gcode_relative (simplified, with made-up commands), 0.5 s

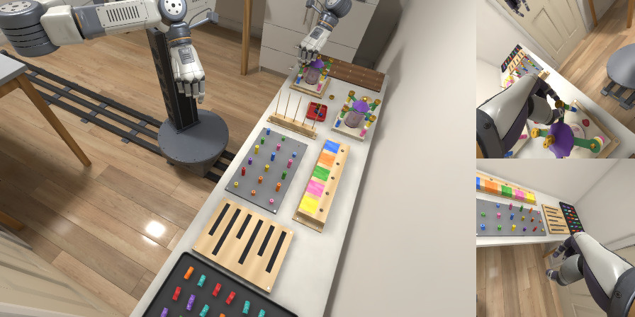R 485 -193 1010, 0 0 -100, 97 -26 0, 17, tips 15 24 125, 15 69 126, 6 43 74, -10 40 66, -22 39 60. L 469 301 918, 1 0 -100, -11 99 0, 7, tips 18 -32 124, 16 -61 126, 7 -45 63, -10 -43 56, -22 -42 51. Base. Camera 1014 -471 1517, -44 38 -81, 61 79 4

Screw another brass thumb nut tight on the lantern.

T1 G91 G1 X0.0 Y0.0 Z0.0 A0.0 B0.0 C0.0 S17.7
T2 G91 G1 X-0.1 Y0.2 Z-0.2 A0.2 B-0.1 C-54.6 S0.0
